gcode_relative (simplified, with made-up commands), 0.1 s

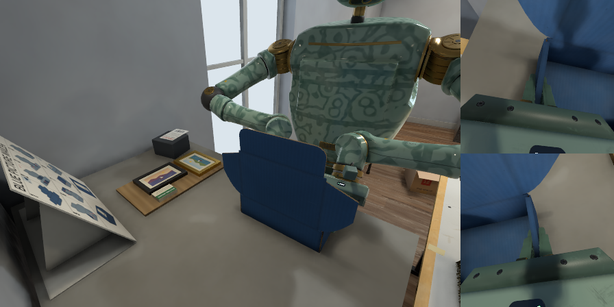R 454 -112 41, 62 -3 -78, -2 -100 2, 9. L 457 113 35, 62 1 -79, -2 -100 -2, 9. Base. Camera 915 193 474, -67 -57 -48, -62 78 -5

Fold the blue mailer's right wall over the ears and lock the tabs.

T1 G91 G1 X-0.1 Y-0.6 Z0.0 A-1.8 B0.2 C0.2 S23.9
T2 G91 G1 X0.0 Y0.0 Z0.0 A0.0 B0.0 C0.0 S4.5
